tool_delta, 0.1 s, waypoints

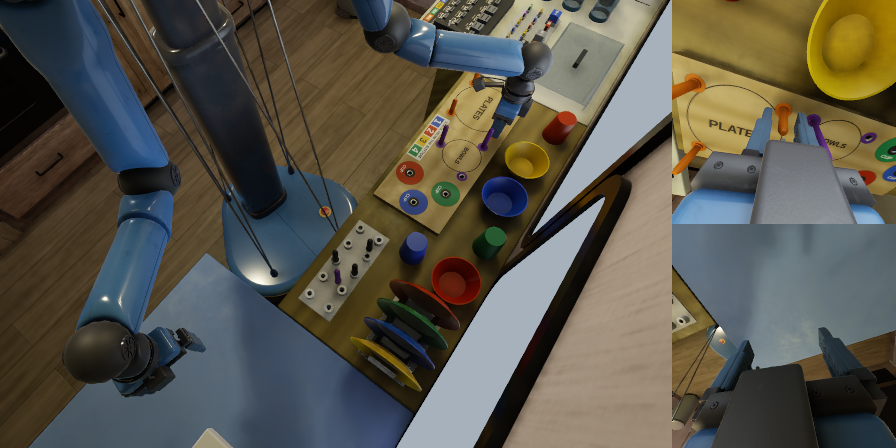R -312 727 52, 0 100 0, -75 0 -66, 94. L 399 860 653, 0 100 0, -47 0 -88, 34. Base. Camera 1671, -3 91 40, 100 3 0

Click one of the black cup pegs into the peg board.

R500500501 L500500476500500500500 B500500500
